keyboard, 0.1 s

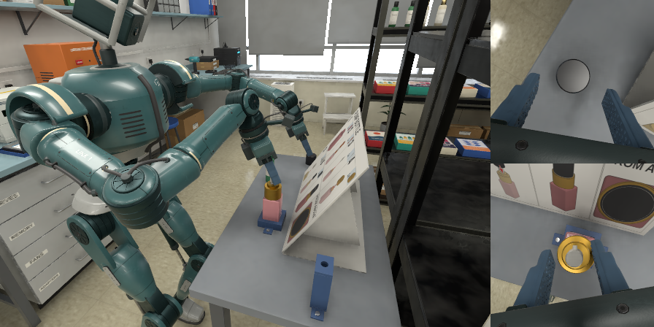R 66 346 599, 36 93 6, 14 0 -99, 40. L 233 432 951, 42 91 0, 0 -1 -100, 69. Base. Camera 499, -1 46 89, 100 3 0

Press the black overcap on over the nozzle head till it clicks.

-
